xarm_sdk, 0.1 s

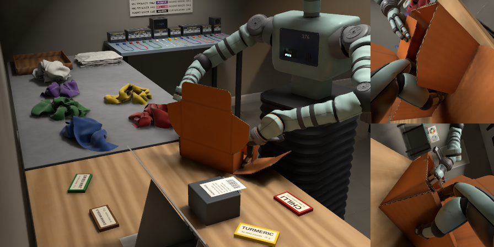R 501 -118 53, 38 39 -84, -11 92 38, 64, tips 13 9 105, 18 88 105, 3 82 105. L 502 92 16, 35 1 -94, -18 98 -6, 0, tips 15 -25 104, 17 -35 103, 4 -34 102. Base. Camera 1447 1009 686, -57 -74 -37, -79 62 -2
right.set_servo_cartesian([500.9, -118.0, 53.0, 155.9, 23.2, 176.9])
right.set_gripper_position(676)
right.move_thumb(13.2, 8.7, 104.6)
right.move_index(18.1, 88.4, 104.5)
right.move_middle(3.2, 82.4, 104.9)
left.set_servo_cartesian([501.5, 92.5, 16.2, -176.3, 19.9, -168.4])
left.set_gripper_position(0)
left.move_thumb(14.8, -24.6, 103.6)
left.move_index(17.1, -34.6, 102.6)
left.move_middle(4.0, -34.0, 102.3)
base.move(0.0, 0.0, 0.0)

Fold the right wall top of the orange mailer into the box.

right.set_servo_cartesian([503.3, -116.6, 50.4, 156.0, 23.2, 176.9])
right.set_gripper_position(658)
right.move_thumb(12.2, 8.7, 104.6)
right.move_index(18.0, 89.1, 104.6)
right.move_middle(2.8, 82.5, 105.1)
left.set_servo_cartesian([501.7, 92.9, 14.6, -176.2, 19.9, -168.3])
left.move_thumb(20.0, -49.6, 93.5)
left.move_index(14.8, -22.4, 95.6)
left.move_middle(5.0, -24.1, 94.5)
base.move(-0.1, 0.0, 0.0)
